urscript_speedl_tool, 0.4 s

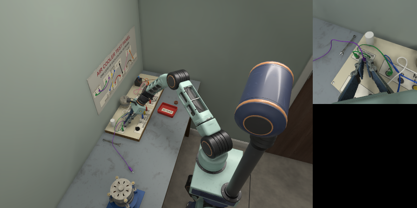R -229 1177 964, -56 79 -24, -40 0 92, 11. Base. Camera 1245, -1 72 69, 100 2 0

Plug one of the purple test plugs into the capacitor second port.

speedl(in_tool([-0.023, 0.001, 0.020, 0.00, 0.01, -0.01]), a=5)
rq_move(255)
set_base([0.000, 0.000, 0.000])
